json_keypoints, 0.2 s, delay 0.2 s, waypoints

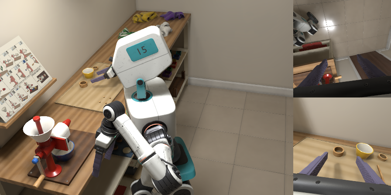R 282 -755 79, 81 -39 -43, -44 -90 -1, 98. L 296 345 319, 30 -1 -95, 48 86 15, 102. Base. Camera 242 1307 1264, -12 -82 -56, -98 19 -7
{"right": {"points": [184.8, -707.5, 131.1, 308.0, -701.9, 79.5, 255.9, -807.8, 78.7]}, "left": {"points": [260.4, 345.5, 433.5, 325.8, 397.5, 328.0, 267.1, 292.2, 310.1]}, "base": [0.0, 0.0, 0.000]}

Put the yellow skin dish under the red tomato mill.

{"right": {"points": [170.6, -786.7, 121.7, 294.2, -795.9, 71.4, 230.3, -895.2, 71.1]}, "left": {"points": [260.3, 345.5, 433.3, 326.1, 397.3, 328.0, 267.4, 292.0, 310.0]}, "base": [0.2, 0.0, 0.000]}
